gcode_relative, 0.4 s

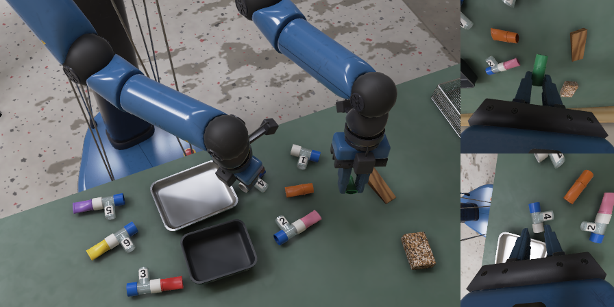R 565 53 57, -8 25 -97, 95 30 0, 31. L 712 210 104, 21 -10 -97, 50 87 1, 24. Camera 961 -237 935, -45 29 -85, 53 85 1

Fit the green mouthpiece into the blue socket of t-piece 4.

T1 G91 G1 X0.4 Y-0.1 Z-0.1
T2 G91 G1 X-10.7 Y14.7 Z-2.5 A-14.2 B11.6 C35.3 S0.4
